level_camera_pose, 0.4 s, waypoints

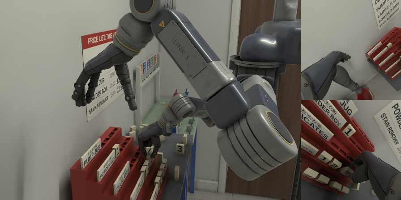R -5 509 975, 2 98 18, -97 -3 26, 2, tips 15 34 124, 16 58 126, 6 44 65, -10 42 58, -21 41 52. L -93 199 628, 0 100 0, 92 0 -39, 96, tips 15 12 123, 21 -106 124, 4 -106 125, -13 -107 122, -28 -104 102. Base. Camera 610, 0 30 96, 100 0 0
R499627494502598518403497526002t500500500i500500500m500500500r500500500l500500500 L477550407500600500592500461096t500500500i500500500m500500500r500500500l500500500 B500500500

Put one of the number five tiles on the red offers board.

R498629493503597522403498526000t501509497i501491498l501499501
